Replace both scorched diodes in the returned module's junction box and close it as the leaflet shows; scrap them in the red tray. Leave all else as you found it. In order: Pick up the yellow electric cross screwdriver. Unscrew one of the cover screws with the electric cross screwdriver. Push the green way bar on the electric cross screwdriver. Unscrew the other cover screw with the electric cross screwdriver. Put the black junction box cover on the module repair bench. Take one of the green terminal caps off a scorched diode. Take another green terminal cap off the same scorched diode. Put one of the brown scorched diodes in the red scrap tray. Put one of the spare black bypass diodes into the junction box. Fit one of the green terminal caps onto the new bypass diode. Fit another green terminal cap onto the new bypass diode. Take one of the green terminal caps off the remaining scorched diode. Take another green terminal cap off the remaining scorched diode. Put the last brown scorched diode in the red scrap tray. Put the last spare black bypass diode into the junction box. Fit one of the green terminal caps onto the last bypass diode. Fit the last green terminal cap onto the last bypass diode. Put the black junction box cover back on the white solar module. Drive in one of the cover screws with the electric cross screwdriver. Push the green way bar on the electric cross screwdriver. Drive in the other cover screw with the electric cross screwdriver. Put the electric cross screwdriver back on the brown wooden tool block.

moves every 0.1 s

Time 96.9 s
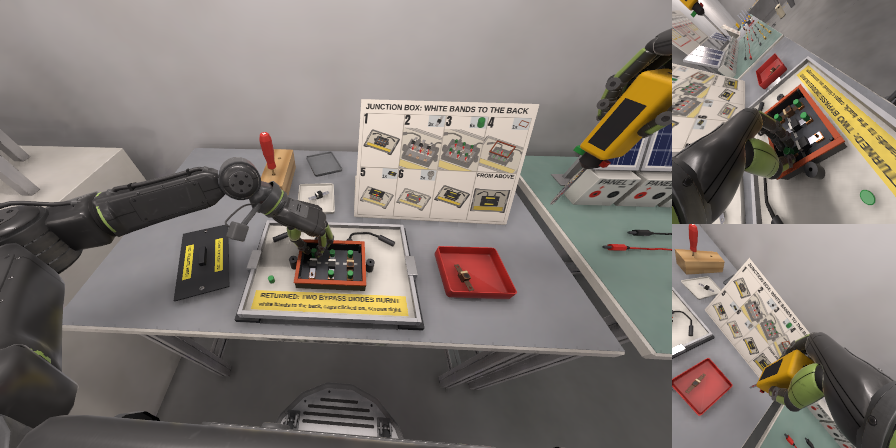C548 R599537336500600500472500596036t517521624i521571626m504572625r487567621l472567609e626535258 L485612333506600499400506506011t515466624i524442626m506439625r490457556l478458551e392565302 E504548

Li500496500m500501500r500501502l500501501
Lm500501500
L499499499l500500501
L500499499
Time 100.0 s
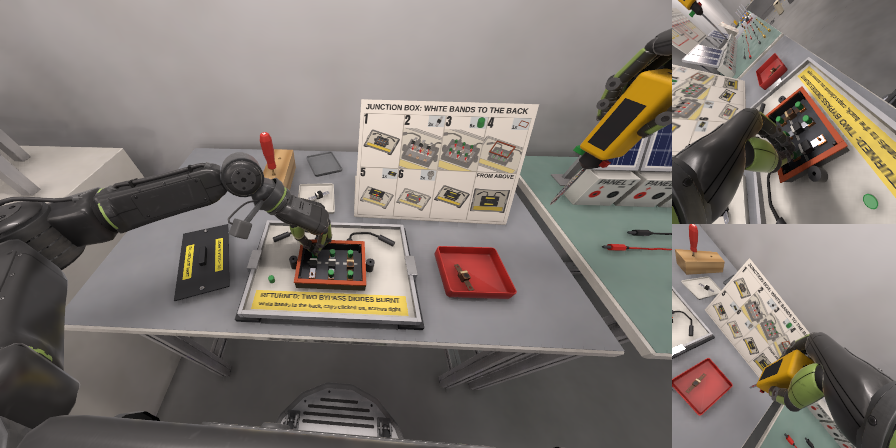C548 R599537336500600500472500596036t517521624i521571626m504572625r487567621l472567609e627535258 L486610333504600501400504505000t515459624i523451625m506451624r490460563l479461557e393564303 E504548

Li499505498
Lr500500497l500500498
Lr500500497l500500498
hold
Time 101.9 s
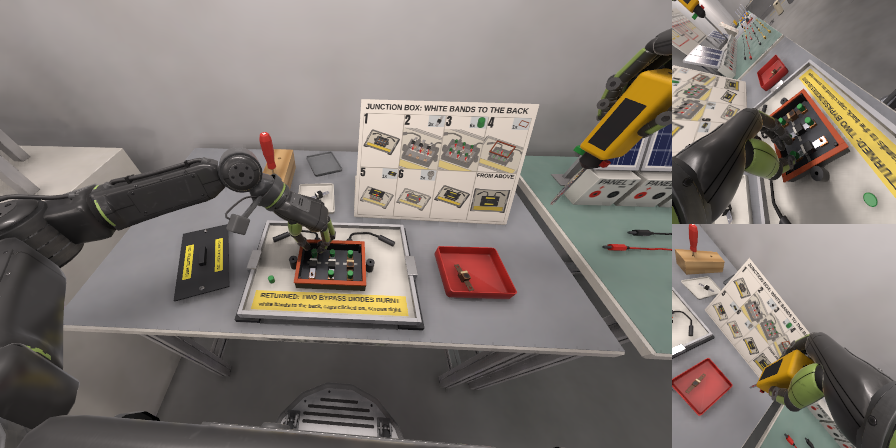C548 R599537336500600500472500596036t517521624i521571626m504572625r487567621l472567609e626535258 L485609333504600500400504506014t515468624i523438625m506439625r491460566l479461559e393564303 E504548

L498512500
L499508500
hold
hold
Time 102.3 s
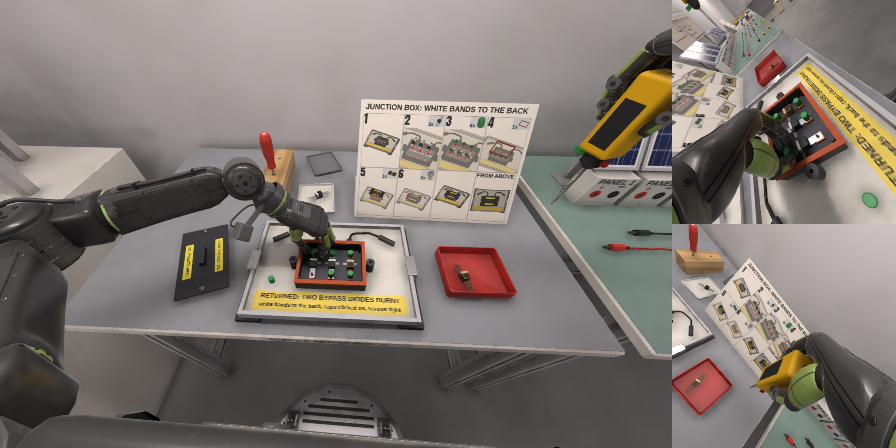C548 R599537336500600500472500596036t517521624i521571626m504572625r487567621l472567609e626535258 L485613333504600500400504505014t515467624i523438625m506439625r491460566l479461560e393565303 E504548

hold
Lt500496500i500504500m500505500
hold
Lt500496500i500505500m500506500
Lt500501500i500505500m500506500
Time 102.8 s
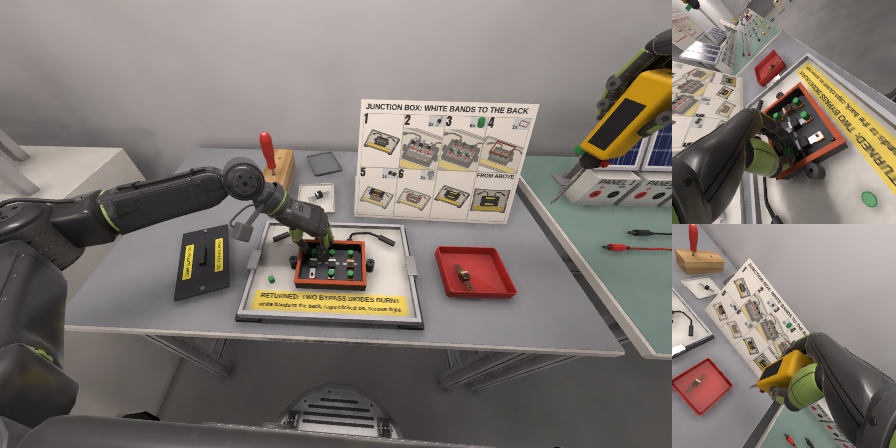C548 R599537336500600500472500596036t517521624i521571626m504572625r487567621l472567609e627535258 L485613333504600500400504505008t515465625i524442625m506443626r491460566l479461560e393564303 E504548

Li500505500m500501500
L499500499t500493498i500502499m500503498r500500499
Lt501485496i499503498m500505497r500500497l500500498
Lt502482494i499504497m499506496
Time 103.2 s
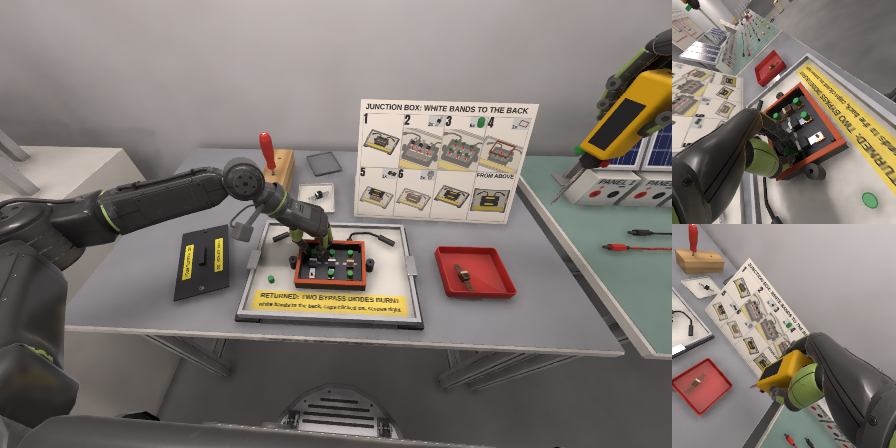C548 R599537336500600500472500596036t517521624i521571626m504572625r487567621l472567609e626535258 L485613333504600500400504505005t515465624i524444625m507445625r491460565l479461559e392565303 E504548

Lt501487496i499504498m499505497r500500497l501500497
Li499505498r500500497l501499497
hold
Lr499500497l500500498
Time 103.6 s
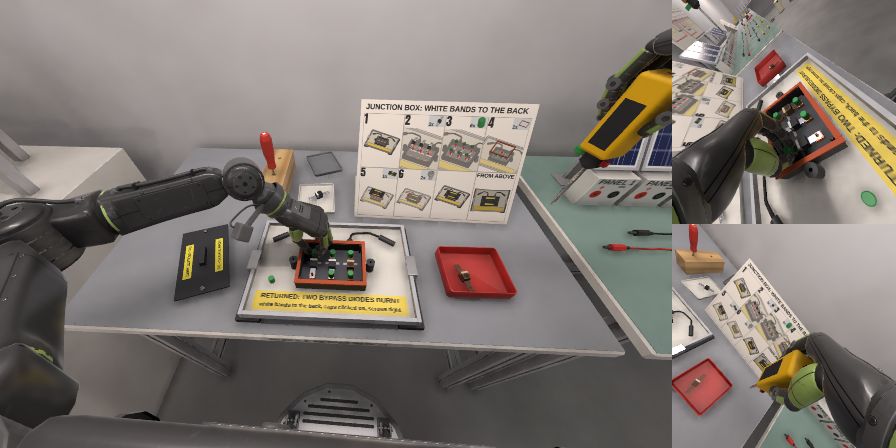C548 R599537336500600500472500596036t517521624i521571626m504572625r487567621l472567609e627535258 L485613333504600500400504505004t515463624i524443625m506445625r491460561l480460555e393565303 E504548

Lt501487496i498506498m500505498r499500497l500500498
Lt502485494i498507497m500506497l500500498
L499498499t502484494m500507497r500499497l500499498
Ll500499498
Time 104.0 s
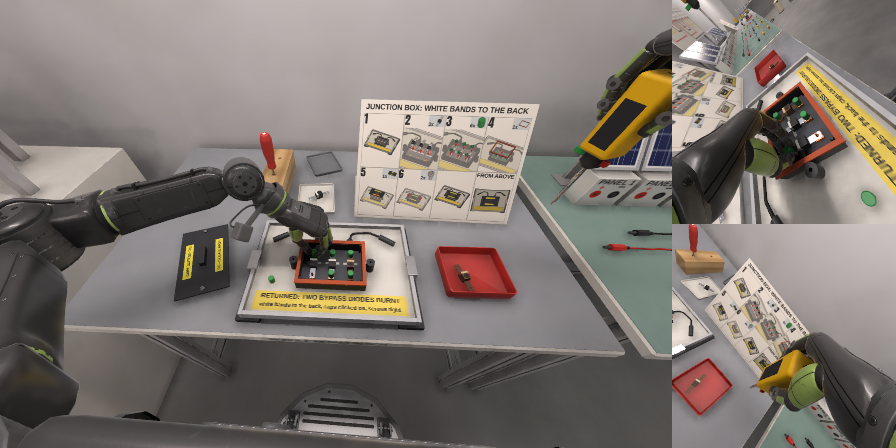C548 R599537336500600500472500596036t517521624i521571626m504572625r487567621l472567609e627535258 L485613333504600500400504505004t515463624i523443625m506445625r490460558l479460553e393565303 E504548

Lt501487495i499506498m500506497
Lt501486495i499507498r500499499l500499499
Lt501484495i499508498m500507497
Lt501484494r500499499l500499499
Lr500499499
Li498507497r500498499
Lt501492497i499504498m499504498r500499500
Lt500500501i500501500m500501500r500501501
Lt500502500i500498500m500498500
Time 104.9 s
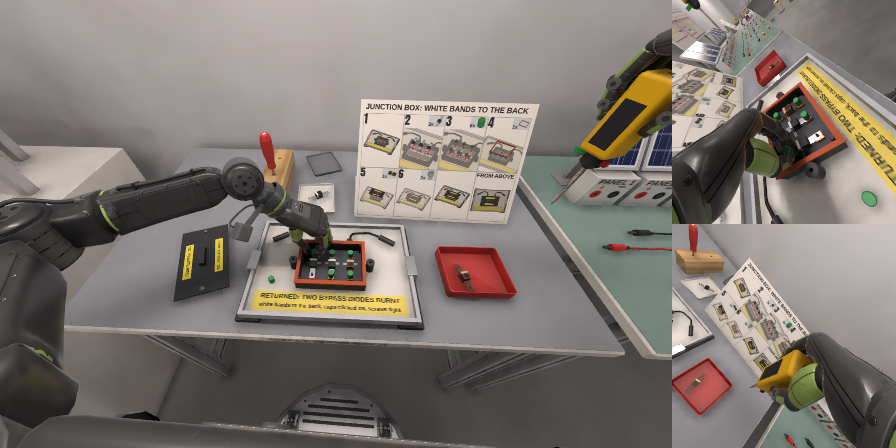C548 R599537335500600500472500596036t517521624i521571626m504572625r487567621l472567609e626535258 L485613333504600500400504505006t515465625i524443625m506445626r490458556l478458551e392565303 E504548

L499498499t500504500i500496500m500496500
Li500496500m500496500
Lm500497500
Lt500501500m500497500l500501501
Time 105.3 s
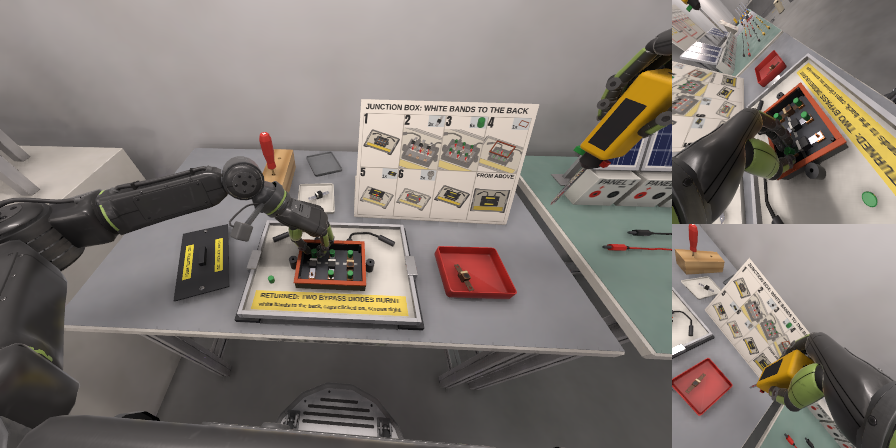C548 R599537336500600500472500596036t517521624i521571626m504572625r487567621l472567609e626535258 L485613333504600500400504505012t515467624i524439625m506440626r490459557l478458551e392564303 E504548

hold
L499499499l500500501
L500499499
L501498498
L501497499r500500502l500500501
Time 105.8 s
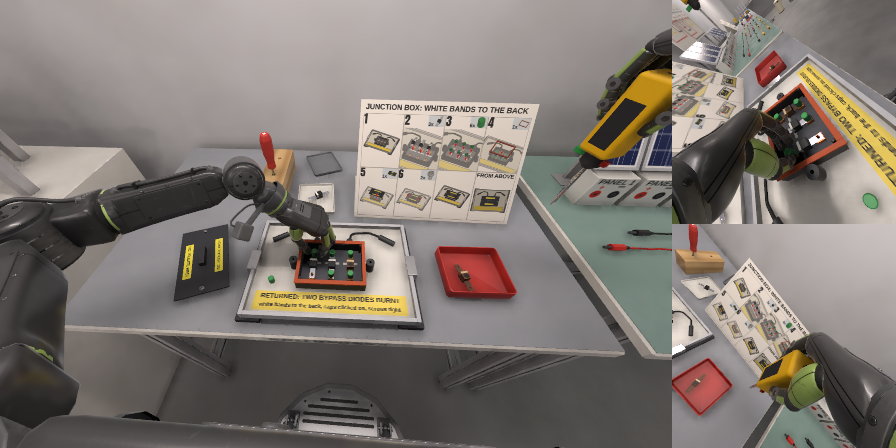C548 R599537336500600500472500596036t517521624i521571626m504572625r487567621l472567609e626535258 L486613333504600500400504505014t515468624i524439625m506439625r490459557l478459552e393564303 E504548

L500494499l501501502
L500490499l500500501
L495488496r500500501l501501501
L487489491r500500502l501501502
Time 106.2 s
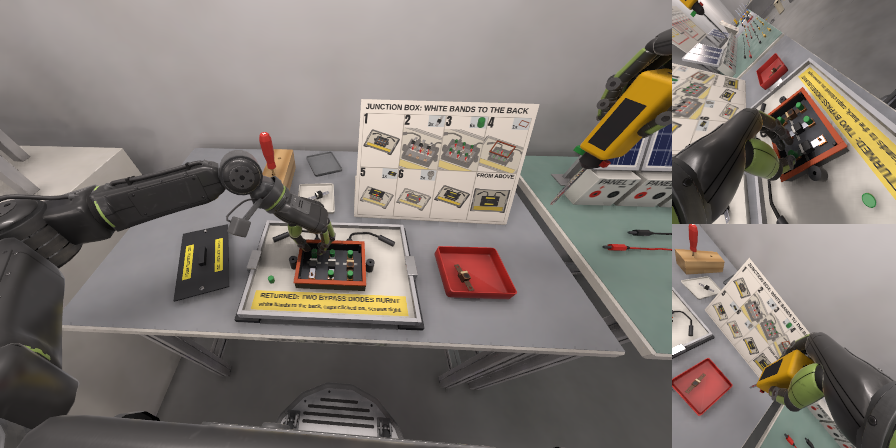C548 R599537336500600500472500596036t517521624i521571626m504572625r487567621l472567609e626535258 L484609332504600500400504505014t515468624i524439625m506439625r490459559l478460554e392563303 E504548

L474492483i499500500r500501505l501502503
L461496474500501500500
L456499470r500501504l500501503
L458500472
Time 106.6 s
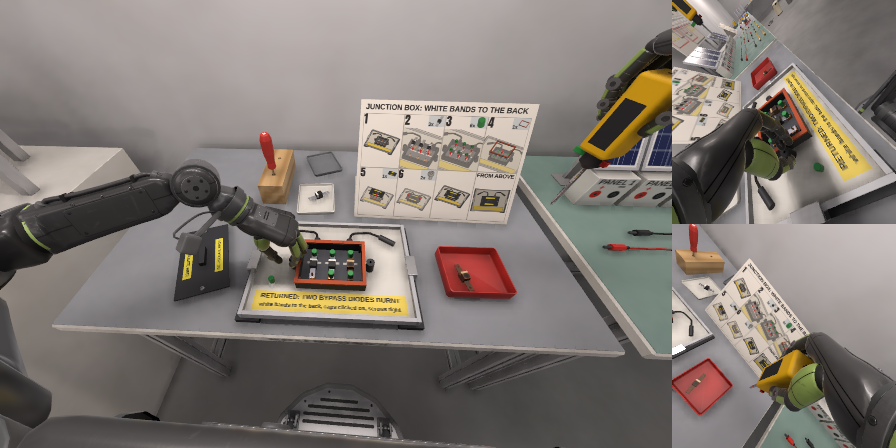C548 R599537335500600500472500596036t517521624i521571626m504572625r487567621l472567609e627535258 L469607322504600500400504505014t515468624i523439625m506439625r491460564l479461557e380562290 E504548

L468502479r500500502
L482507488l500500501
L493507495l500500501
hold
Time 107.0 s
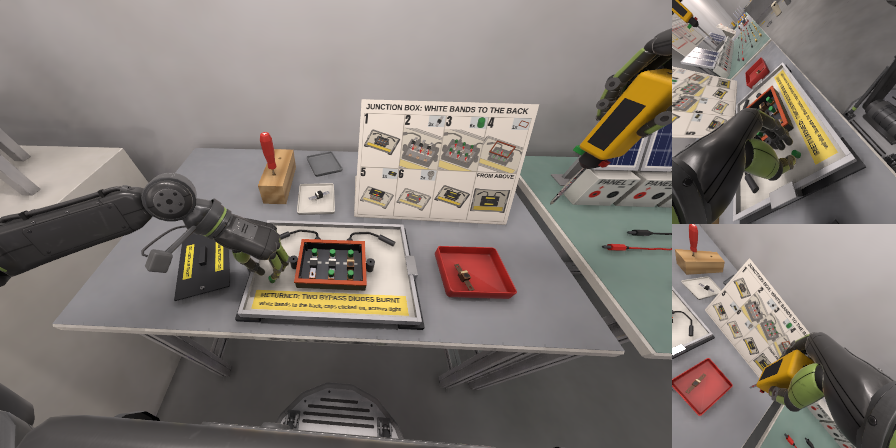C548 R599537336500600500472500596036t517521624i521571626m504572625r487567621l472567609e627535258 L462610318504600500400504506014t515468624i523439625m506439625r491460566l479462559e374561281 E504548

Ll500499501
hold
hold
hold
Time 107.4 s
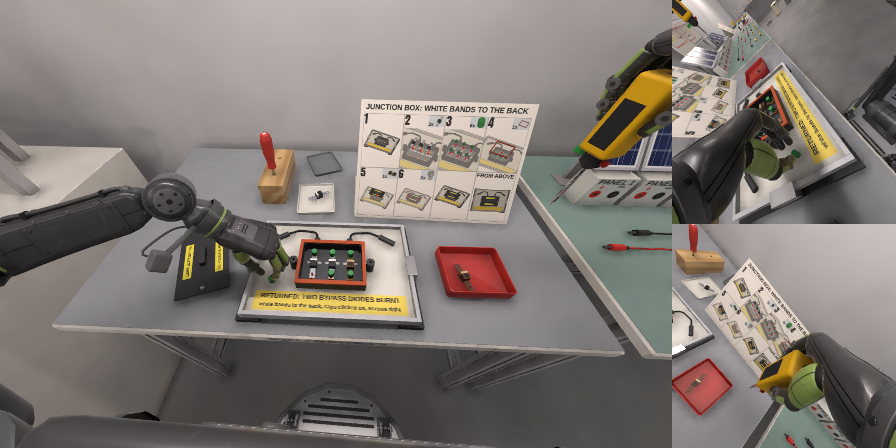C548 R599537336500600500472500596036t517521624i521571626m504572625r487567621l472567609e627535258 L462610318504600500400504506014t515468624i523439625m506439625r491460566l478461560e374561281 E504548

hold
hold
L498506499t500502500i500497500m500498500
L498511499
L498512499t500502500i500498500m500498500
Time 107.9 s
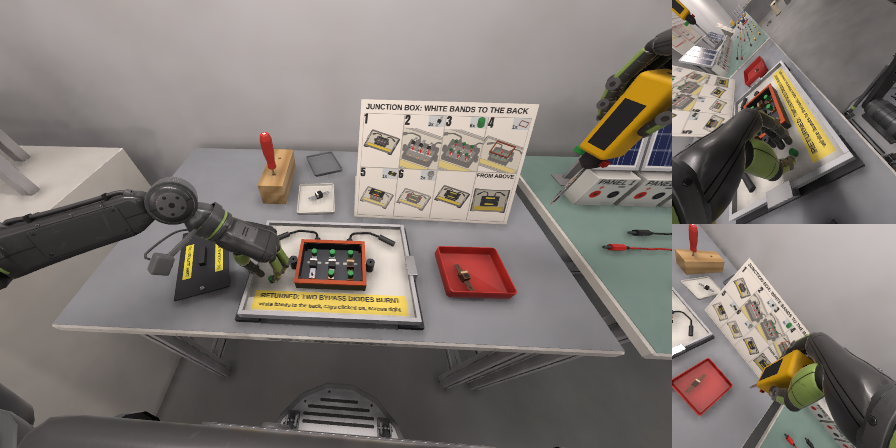C548 R599537336500600500472500596036t517521624i521571626m504572625r487567621l472567609e627535258 L462612318504600499400504505017t515469624i523437625m506437625r491460566l478461560e374562281 E504548

L499509499e500498501
L499507499e500497501
L499504499e500500500
Le501503500
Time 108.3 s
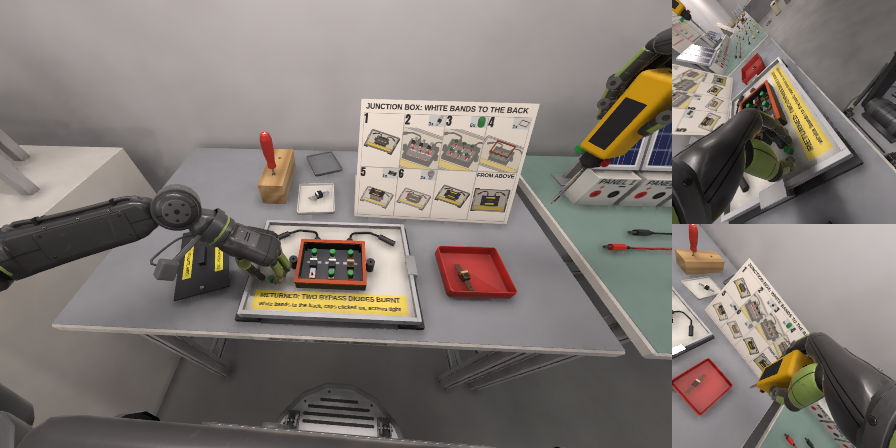C548 R599537336500600500472500596036t517521624i521571626m504572625r487567621l472567609e626535258 L462616317504600499400504506019t515470624i523436625m506436625r491460566l478461560e374561281 E504548

L499500499
hold
hold
Lt500495500i500505500m500505500
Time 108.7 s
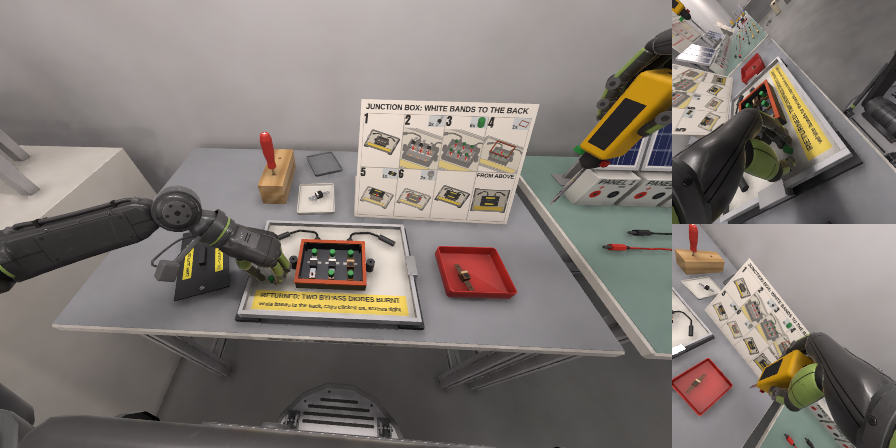C548 R599537336500600500472500596036t517521624i521571626m504572625r487567621l472567609e627535258 L462616318504600500400504505019t515470624i523436625m506436625r491460566l478461560e374562281 E504548

hold
Lt500495500i500505500m500506500
Lt500496500i500505500m500506500
Lt500496500i500505500m500506500
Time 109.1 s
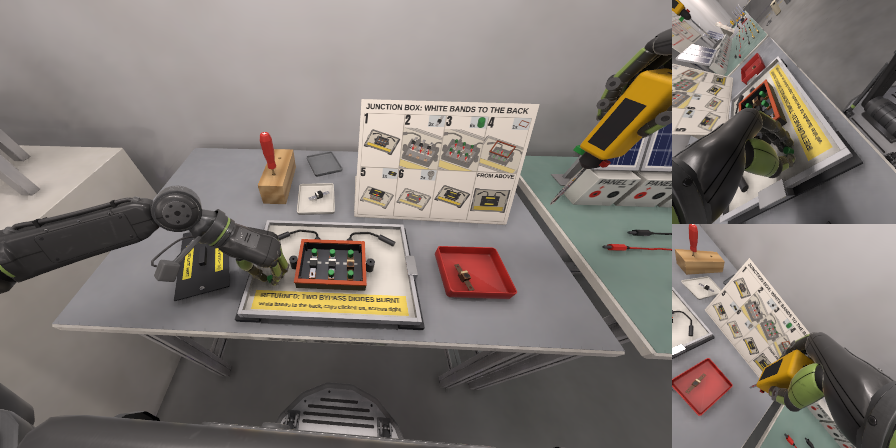C548 R599537336500600500472500596036t517521624i521571626m504572625r487567621l472567609e627535258 L462616318504600499400504505007t515465625i524442626m506443626r491460566l478461560e374562281 E504548

Lt500501500i500506500m500501500
Lt500495498i500502499m500502498
Lt501488496i499504498m499505497r499499498l501500498
Lt502482494i498505497m499507496r500500497
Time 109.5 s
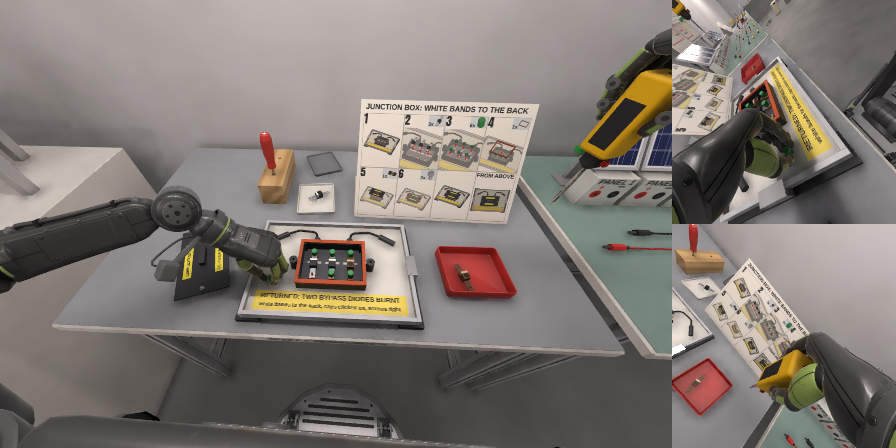C548 R599537336500600500472500596036t517521624i521571626m504572625r487567621l472567609e627535258 L462616318504600499400504505005t515464624i524444626m506444625r490460565l479461559e374562281 E504548

Lt501487496i499505498m500506498l501500497
Li498506498r500500497
Lt501490497r500500497l500500498
Li498507497m499506497r500500497l500500498
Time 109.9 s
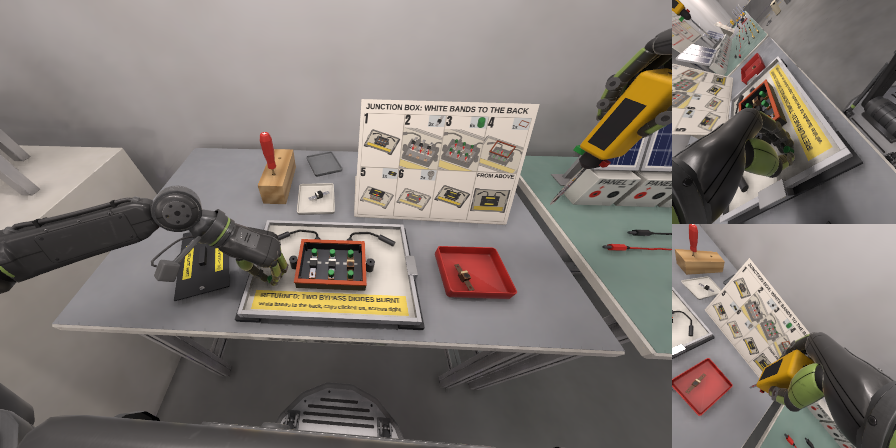C548 R599537336500600500472500596036t517521624i521571626m504572625r487567621l472567609e627535258 L462616317504600499400504505004t516463624i524443626m507445625r490460561l479460556e374562281 E504548

hold
Lt500488496r500500497l500499498
L500498499
L500493499m500504498r500499497l500499498
